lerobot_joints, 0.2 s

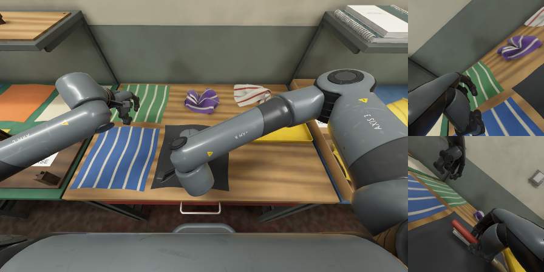R joints 80 33 -89 127 -163 96 -72, 423 57 821, 40 5 -91, 91 11 40, 12, tips 17 32 124, 25 62 125, 6 60 124, -13 57 121. L joints 12 77 -22 135 43 -70 57, 514 263 877, 1 0 -100, -100 0 -1, 18, tips 17 -23 107, 26 -70 109, 6 -44 75, -13 -40 67. Torso joints 559. Base. Head 0 55. Camera 122 0 1303, 57 0 -82, 0 -100 0
{"right_j1.pos": 80.3, "right_j2.pos": 32.6, "right_j3.pos": -89.5, "right_j4.pos": 126.7, "right_j5.pos": -163.3, "right_j6.pos": 96.3, "right_j7.pos": -72.2, "right_grip.pos": 13, "right_thumb_x.pos": 16.9, "right_thumb_y.pos": 31.9, "right_thumb_z.pos": 123.7, "right_index_x.pos": 24.9, "right_index_y.pos": 61.9, "right_index_z.pos": 124.6, "right_middle_x.pos": 5.6, "right_middle_y.pos": 59.6, "right_middle_z.pos": 124.4, "right_ring_x.pos": -13.5, "right_ring_y.pos": 57.4, "right_ring_z.pos": 121.2, "left_j1.pos": 12.4, "left_j2.pos": 77.0, "left_j3.pos": -22.1, "left_j4.pos": 135.1, "left_j5.pos": 43.4, "left_j6.pos": -69.6, "left_j7.pos": 57.4, "left_grip.pos": 18, "left_thumb_x.pos": 16.6, "left_thumb_y.pos": -22.7, "left_thumb_z.pos": 107.4, "left_index_x.pos": 26.0, "left_index_y.pos": -69.6, "left_index_z.pos": 109.3, "left_middle_x.pos": 5.6, "left_middle_y.pos": -44.0, "left_middle_z.pos": 74.8, "left_ring_x.pos": -13.1, "left_ring_y.pos": -40.3, "left_ring_z.pos": 66.5, "t1.pos": 558.7, "forward.pos": 0.0, "left.pos": 0.0, "turn_left.pos": 0.0, "pan.pos": -0.1, "tilt.pos": 55.0}

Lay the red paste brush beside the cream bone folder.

{"right_j1.pos": 81.6, "right_j2.pos": 31.8, "right_j3.pos": -91.1, "right_j4.pos": 125.8, "right_j5.pos": -162.9, "right_j6.pos": 95.7, "right_j7.pos": -70.5, "right_grip.pos": 0, "right_thumb_x.pos": 17.3, "right_thumb_y.pos": 43.0, "right_thumb_z.pos": 120.6, "right_index_x.pos": 24.8, "right_index_y.pos": 56.7, "right_index_z.pos": 122.8, "right_middle_x.pos": 5.6, "right_middle_y.pos": 53.9, "right_middle_z.pos": 121.7, "right_ring_x.pos": -13.5, "right_ring_y.pos": 56.7, "right_ring_z.pos": 121.0, "left_j1.pos": 12.4, "left_j2.pos": 77.0, "left_j3.pos": -22.2, "left_j4.pos": 135.1, "left_j5.pos": 43.2, "left_j6.pos": -69.5, "left_j7.pos": 57.4, "left_grip.pos": 18, "left_thumb_x.pos": 16.7, "left_thumb_y.pos": -22.7, "left_thumb_z.pos": 107.4, "left_index_x.pos": 26.4, "left_index_y.pos": -69.9, "left_index_z.pos": 109.3, "left_middle_x.pos": 5.6, "left_middle_y.pos": -44.1, "left_middle_z.pos": 74.5, "left_ring_x.pos": -13.3, "left_ring_y.pos": -40.2, "left_ring_z.pos": 66.1, "t1.pos": 559.5, "forward.pos": 0.0, "left.pos": 0.0, "turn_left.pos": 0.0, "pan.pos": 0.0, "tilt.pos": 55.0}
